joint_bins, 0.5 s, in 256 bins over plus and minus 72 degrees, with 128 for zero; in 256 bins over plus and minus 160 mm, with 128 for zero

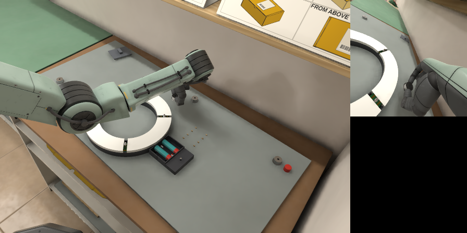R joints 16 41 57 35 -87 -73, 743 -64 828, 1 -1 -100, 52 85 0, 9, tips 22 36 129, 24 75 131, 8 53 78, -14 49 70. Torso joints 615. Base. Camera 168 -549 1510, 53 45 -72, 68 -73 5

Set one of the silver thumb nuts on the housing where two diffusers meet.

134 119 145 132 103 106 0 128 128 128 128 128 128 128 128 127 128 128 127 128 128 128 128
